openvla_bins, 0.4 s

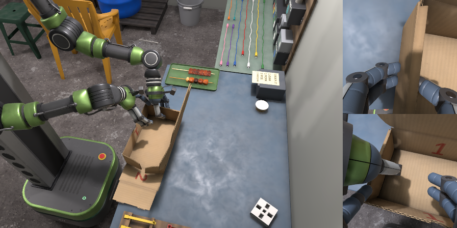R -94 -6 1029, 61 47 63, 5 78 -62, 84, tips 0 -51 146, 12 50 146, -12 50 147. L -30 0 1110, 27 72 64, -25 69 -68, 4, tips 0 14 143, 12 -6 144, -12 -8 145. Base. Camera 1684, -4 -61 -79

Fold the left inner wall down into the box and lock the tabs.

126 127 128 128 128 128 171 128 128 128 128 128 128 128 128 128 126 129 130 126 136 126 0 128 132 130 128 125 130 128 126 130 128 128 128
